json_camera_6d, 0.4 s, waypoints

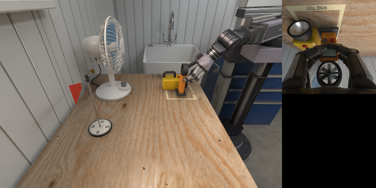R 237 -81 744, -61 64 46, -6 55 -83, 0, tips 18 -11 141, 18 3 138, -18 31 146, -18 -31 146. Camera 1314, -4 -83 -55
{"arm": {"position": [0.237, -0.081, 0.744], "rotation": [0.787, 0.540, 0.299, -0.060, 0.548, -0.834], "gripper": 0.000, "thumb": [0.018, -0.011, 0.141], "index": [0.018, 0.003, 0.138], "middle": [-0.018, 0.031, 0.146], "ring": [-0.018, -0.031, 0.146]}}

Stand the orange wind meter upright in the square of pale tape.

{"arm": {"position": [0.239, -0.070, 0.752], "rotation": [0.836, 0.483, 0.259, -0.060, 0.550, -0.833], "gripper": 0.012, "thumb": [0.018, -0.013, 0.141], "index": [0.018, 0.006, 0.139], "middle": [-0.018, 0.004, 0.137], "ring": [-0.018, -0.005, 0.137]}}
